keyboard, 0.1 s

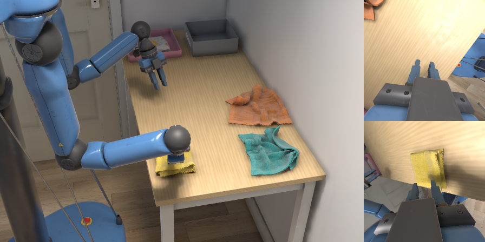R -34 1001 1174, -9 77 64, 11 64 -76, 34. L -87 991 1573, 30 93 -20, -83 15 -54, 24. Base. Camera 1093, 0 60 80, 100 0 0

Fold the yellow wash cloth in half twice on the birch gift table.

R> r4
